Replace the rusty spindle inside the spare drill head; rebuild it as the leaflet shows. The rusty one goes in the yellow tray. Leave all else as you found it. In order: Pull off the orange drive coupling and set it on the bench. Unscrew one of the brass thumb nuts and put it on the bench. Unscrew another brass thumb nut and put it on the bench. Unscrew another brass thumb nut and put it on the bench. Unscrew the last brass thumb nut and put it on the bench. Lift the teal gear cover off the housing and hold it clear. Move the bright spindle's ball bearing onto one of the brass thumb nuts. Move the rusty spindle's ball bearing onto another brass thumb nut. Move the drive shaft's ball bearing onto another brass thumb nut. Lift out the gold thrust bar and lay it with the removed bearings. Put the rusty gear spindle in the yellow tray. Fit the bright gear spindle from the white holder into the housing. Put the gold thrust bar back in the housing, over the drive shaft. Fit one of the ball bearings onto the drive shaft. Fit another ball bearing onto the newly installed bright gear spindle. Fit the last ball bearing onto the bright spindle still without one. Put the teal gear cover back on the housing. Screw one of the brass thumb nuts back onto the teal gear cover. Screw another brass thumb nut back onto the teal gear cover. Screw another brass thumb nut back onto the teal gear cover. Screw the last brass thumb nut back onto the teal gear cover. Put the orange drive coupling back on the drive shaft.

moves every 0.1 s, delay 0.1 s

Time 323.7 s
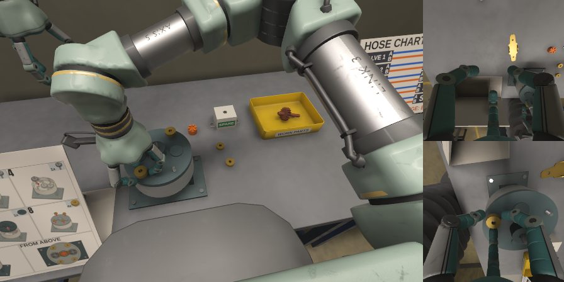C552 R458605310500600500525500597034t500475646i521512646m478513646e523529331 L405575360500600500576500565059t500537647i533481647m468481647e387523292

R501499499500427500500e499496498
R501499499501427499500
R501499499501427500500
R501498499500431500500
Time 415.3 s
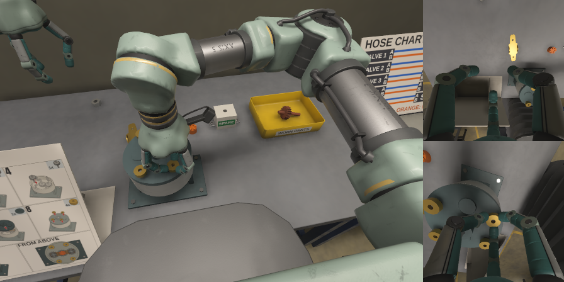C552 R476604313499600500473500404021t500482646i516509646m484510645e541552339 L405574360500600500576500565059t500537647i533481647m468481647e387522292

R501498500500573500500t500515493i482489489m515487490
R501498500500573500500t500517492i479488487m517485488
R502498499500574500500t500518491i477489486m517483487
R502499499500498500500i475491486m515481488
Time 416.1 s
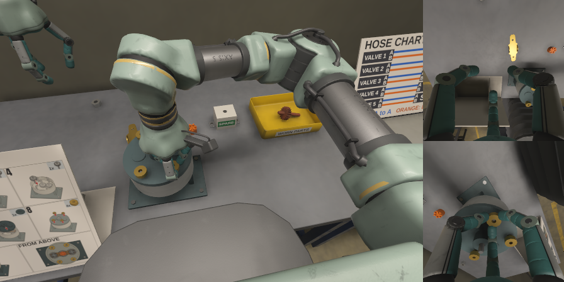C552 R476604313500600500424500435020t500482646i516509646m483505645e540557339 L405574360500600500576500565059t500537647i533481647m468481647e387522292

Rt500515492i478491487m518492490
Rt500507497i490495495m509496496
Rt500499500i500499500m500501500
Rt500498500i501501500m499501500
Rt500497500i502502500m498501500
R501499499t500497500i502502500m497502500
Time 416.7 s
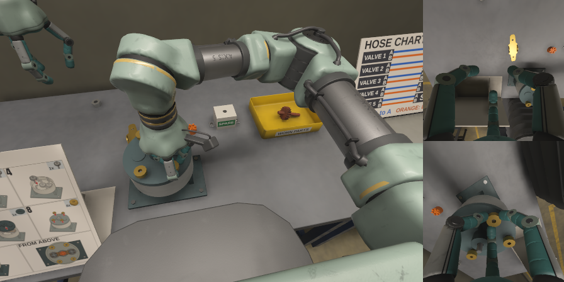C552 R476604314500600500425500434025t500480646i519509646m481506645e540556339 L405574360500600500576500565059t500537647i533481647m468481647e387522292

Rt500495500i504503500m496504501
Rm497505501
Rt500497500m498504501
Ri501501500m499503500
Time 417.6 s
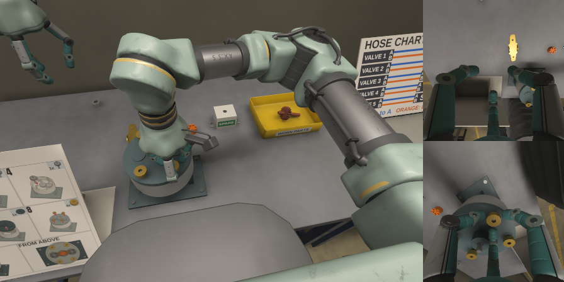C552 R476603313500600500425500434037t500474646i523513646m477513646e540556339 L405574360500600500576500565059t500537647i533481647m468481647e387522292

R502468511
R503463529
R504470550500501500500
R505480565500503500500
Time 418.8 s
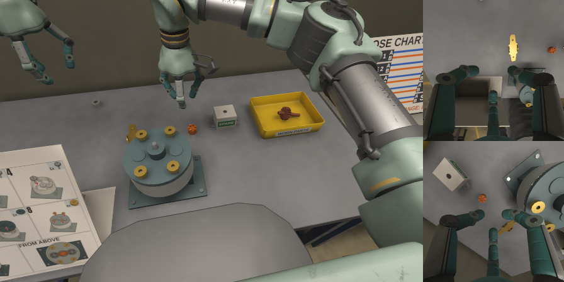C552 R479602367500600499414499448037t500473646i523513646m477513646e543549339 L405574360500600500576500565059t500537647i533481647m468481647e387522291

R502572525502509500500
R502573514501507500500
R502565507501505500500
R501552502
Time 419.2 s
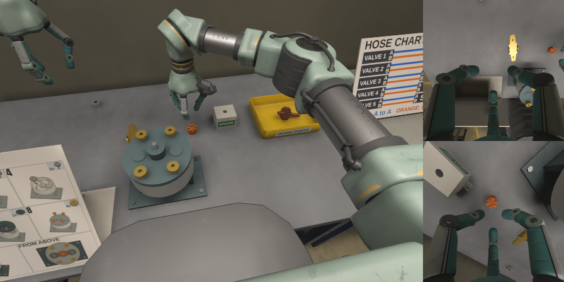C552 R479625374500600499410500456037t500473646i523513646m477513646e540564338 L405574360500600500576500565059t500537647i533481647m468481647e387522291

R501534500
hold
R501506498
hold
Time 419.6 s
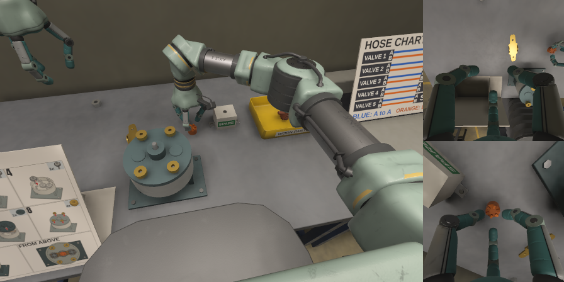C552 R479634374500600500410500457037t500473646i523513646m477513646e540569337 L405574360500600500576500565059t500537647i533481647m468481647e387522291

hold
hold
R503501499t500495500i504503500m496503500
R505504498
R506508498
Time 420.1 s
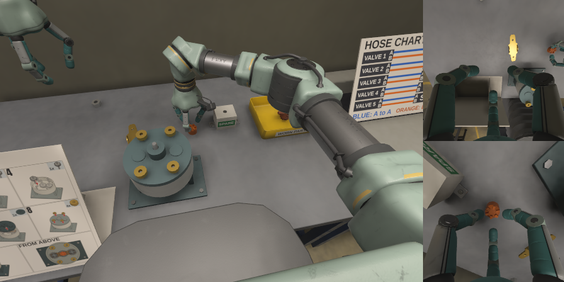C552 R480635374500600500410500457044t500469646i525515646m474515646e540570337 L405574360500600500576500565059t500537647i533481647m468481647e387522291

R505511498i502501500
R503512498
R502512499
R501511499
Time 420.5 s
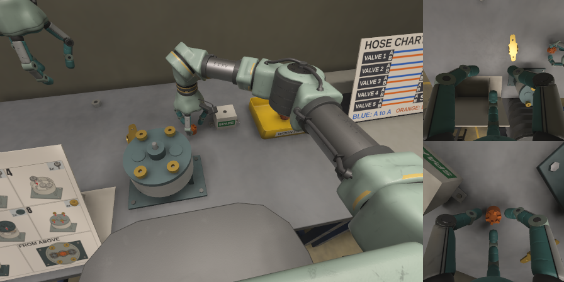C552 R481639374500600500410500457047t500468646i527516646m473516646e541572337 L405574360500600500576500565059t500537647i533481647m468481647e387522291

R501509499
R501506499
hold
hold
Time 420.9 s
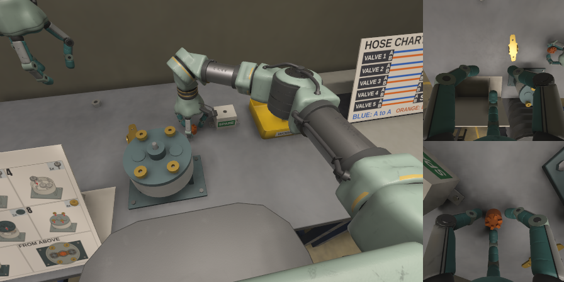C552 R481642374500600500410500457047t500468646i527516646m473516646e541574337 L405574360500600500576500565059t500537647i533481647m468481647e387522291

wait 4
R501498498
hold
R501498498
hold
hold
Rt500507500i493496500m506496500
Rt500511500i490494500m510495500
Rt500511500i490494500m510495500
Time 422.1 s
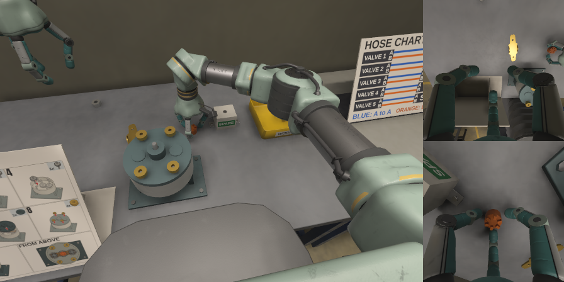C552 R480642374500600500410500457040t500472646i524514647m476514646e541574337 L405574360500600500576500565059t500537647i533481647m468481647e387522291

Rt500511500i490494500m510494500
Rt500504498i493496496m506496497
Rt500513493i482489489m516490490
Rt500521487i472483479m526485480
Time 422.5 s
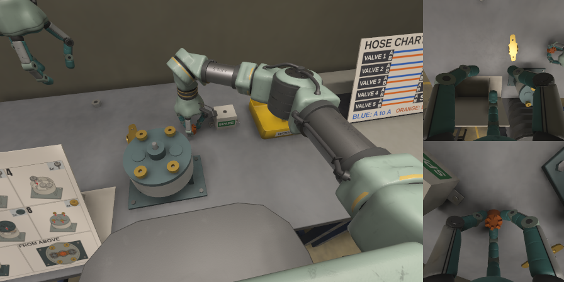C552 R481641374500600500410500457027t500478647i519511647m481510647e541574337 L405574360500600500576500565059t500537647i533481647m468481647e387522291

Rt500523486i472483479m528485480
R501496498t500523487i472483480m527486482
R501491498t500522488
R501483499
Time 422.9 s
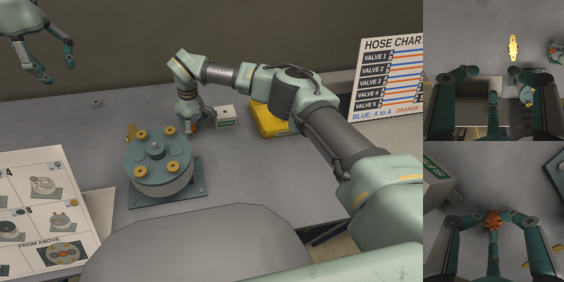C552 R480641373500600500410500457025t500479645i518510646m483510645e541574337 L405574360500600500576500565059t500537647i533481647m468481647e387522291

R501473499
R501460498
R501446496
R500433493e502464504
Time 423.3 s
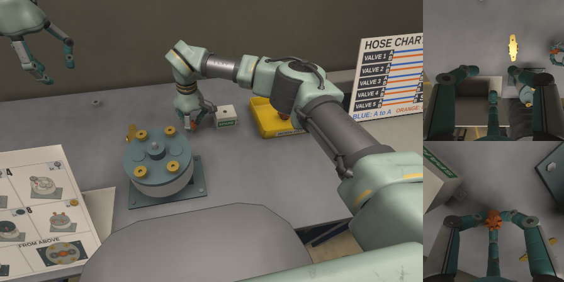C552 R480633373500600500410500457025t500479645i518510646m483510645e542567338 L405574360500600500576500565059t500537647i533481647m468481647e387522291

R499426489e501459503
R496425482
R493427473t500523487i471482479m527485481
R489434462
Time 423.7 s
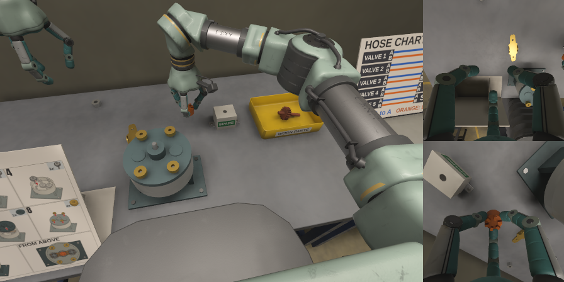C552 R479610370500600500410500457025t500479645i518510646m483510645e543553339 L405574360500600500576500565059t500537647i533481647m468481647e387522291

R486444450
R483458440
R480474432
R479486428
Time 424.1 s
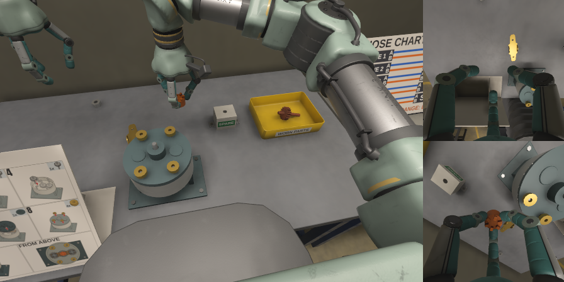C552 R474593355500600501410500457025t500479645i518510646m483510645e542544338 L405574360500600500576500565059t500537647i533481647m468481647e387522291

R479494428
R481499435
R485502446
R490504461
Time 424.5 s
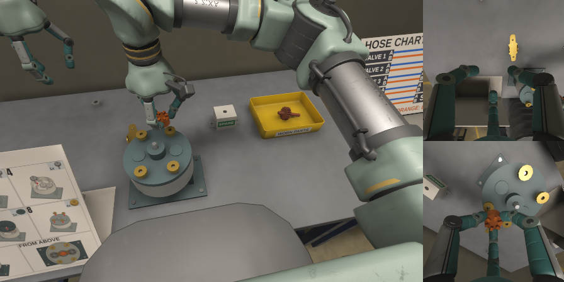C552 R467591333500600501410500457025t500479645i518510646m483510645e535546337 L405574360500600500576500565059t500537647i533481647m468481647e387522292

R494504476i472481479
R498503487
R500502494
hold
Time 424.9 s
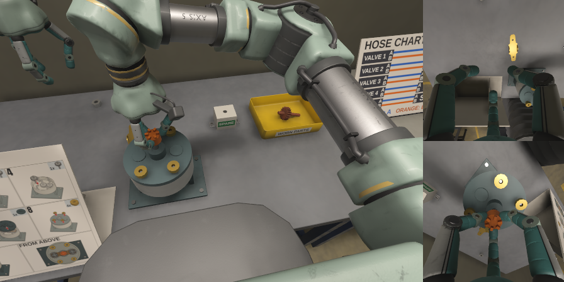C552 R465593325500600500410500457025t500479645i518510646m483510645e533547337 L405574360500600500576500565059t500537647i533481647m468481647e387522292

hold
hold
hold
R500499500
R499499501
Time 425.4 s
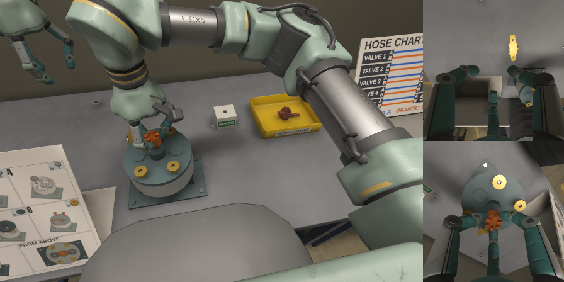C552 R465593325500600500410500457025t500479645i518510646m483510645e532548337 L405574360500600500576500565059t500537647i533481647m468481647e387522292

R499500501
R500501500
R501503499
R502505499
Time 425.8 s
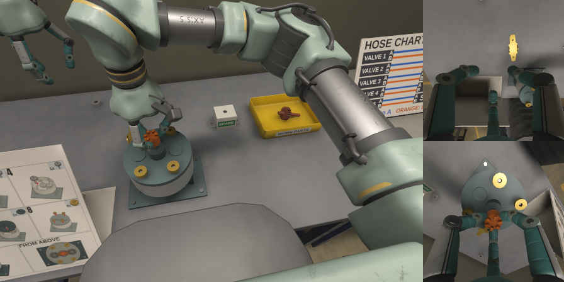C552 R464594325500600500410500457025t500479645i518510646m483510645e532548337 L405574360500600500576500565059t500537647i533481647m468481647e387522292

R502506499
R501506499
R501506499
R501505499
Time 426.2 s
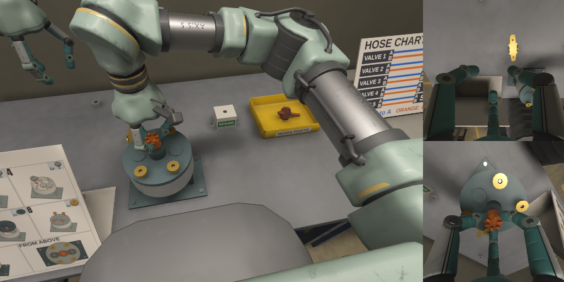C552 R464596325500600500410500457025t500479645i518510646m483510645e532550337 L405574360500600500576500565059t500537647i533481647m468481647e387522292

R501506499
R501507499
R501508499
R501509499
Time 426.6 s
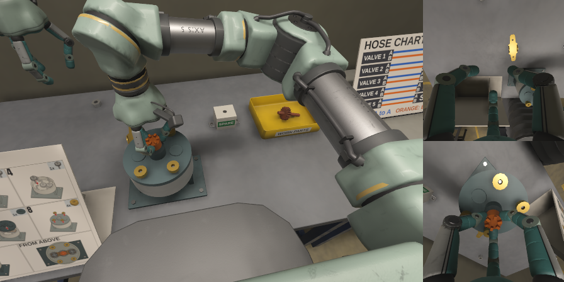C552 R464597325500600500410500457025t500479645i518509646m483510645e532551337 L405574360500600500576500565059t500537647i533481647m468481647e387523292

R501510499i471481479m526486483
R501511499
hold
hold
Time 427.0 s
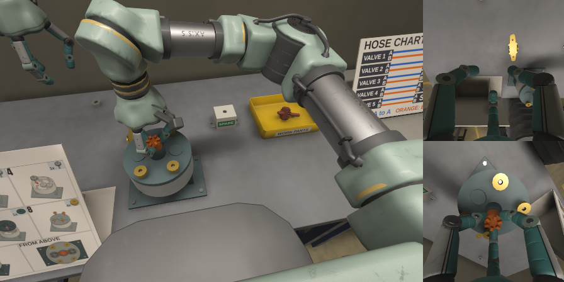C552 R464599325500600500410500457025t500478645i519509646m483510644e532552338 L405574360500600500576500565059t500537647i533481647m468481647e387523292

hold
R501503499
R501500499
R501497499
R501494499
R501494499
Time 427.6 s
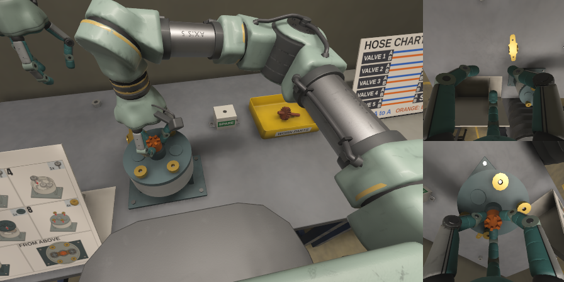C552 R464598325500600500410500457025t500478645i519509646m483510645e532551337 L405575360500600500576500565059t500537647i533481647m468481647e387523292

Ri471482478m525485483
hold
hold
hold
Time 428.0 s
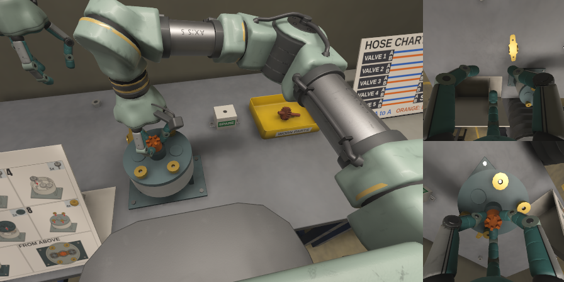C552 R464598325500600500410500457025t500478645i518509646m483509645e532551337 L405574360500600500576500565059t500537647i533481647m468481647e387522291

hold
R501498499t500519491i477486485m520488488
R501500499t500506498i492495496m507496497
Rt500499500i501500500m499500500
R502497499t500498500i502501500m499501500
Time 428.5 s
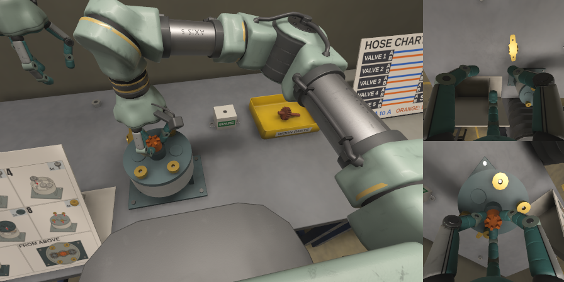C552 R464598325500600500410500457027t500477646i519510646m482510645e532551337 L405574360500600500576500565059t500537647i533481647m468481647e387522291

R502483499t500497500i502501500m498502500
R502467499t500497500i503502500m497502500
R507451498t500488500i511507500m488507500
R515444497i511507500m488507501
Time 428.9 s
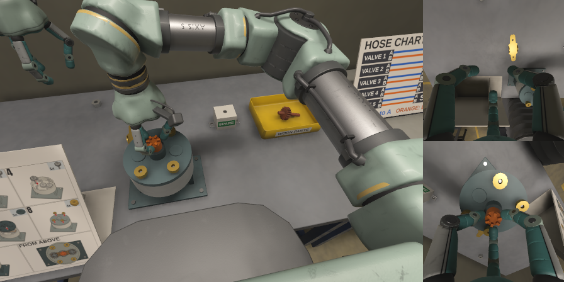C552 R465592325500600500410500457035t500473646i523512646m479512646e532545337 L405574360500600500576500565059t500537647i533481647m468481647e387522292

R532450495t500492501i508506500m490506501e527472500
R548462494e541481502
R562476493
R568486492t500499500
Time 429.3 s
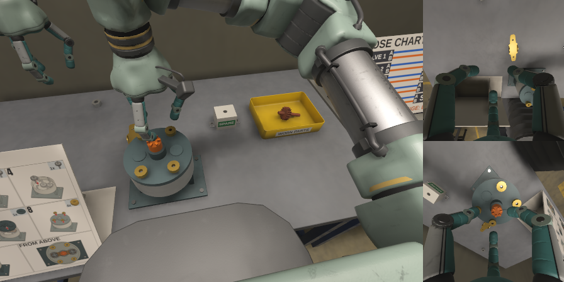C552 R475577324500600500410500457058t500463647i532518646m468519646e543537337 L405574360500600500576500565059t500537647i533481647m468481647e388522292

R570492491
R568495491
R560496492
R549496493
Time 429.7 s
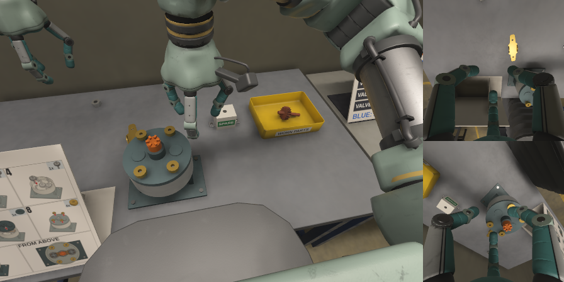C552 R496575322499600501410500457059t500462647i533519646m467519647e563537336 L405574360500600500576500565059t500537647i533481647m468481647e387522292

R532497495
hold
hold
hold
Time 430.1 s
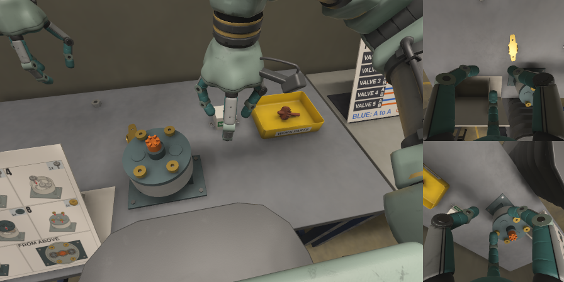C552 R506574320500600500410500457059t500462647i533519646m467519647e570537335 L405574360500600500576500565059t500537647i533481647m468481647e387522292

hold
hold
hold
hold
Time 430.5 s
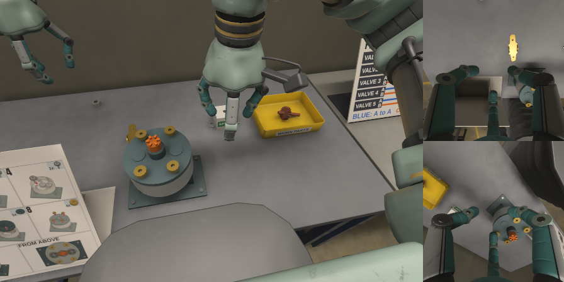C552 R506574320500600500410500457059t500462647i533519646m467519647e571537335 L405574360500600500576500565059t500537647i533481647m468481647e387522292

hold
hold
hold
hold
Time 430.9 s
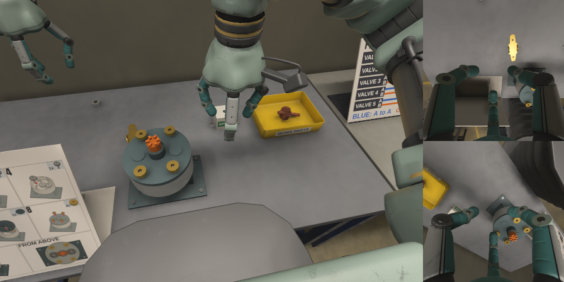C552 R506574320500600500410500457059t500462647i533519646m467519647e570537335 L405574360500600500576500565059t500537647i533481647m468481647e387522292

hold
hold
hold
hold
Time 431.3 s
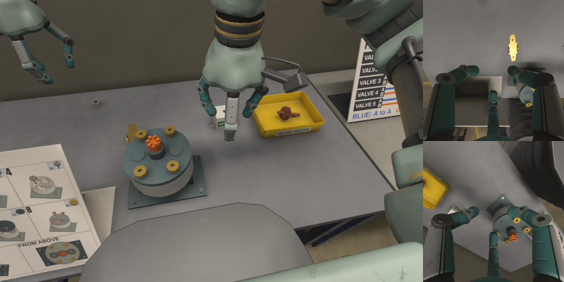C552 R506574320500600500410500457059t500462647i533519646m467519647e570537335 L405574360500600500576500565059t500537647i533481647m468481647e387522292

done
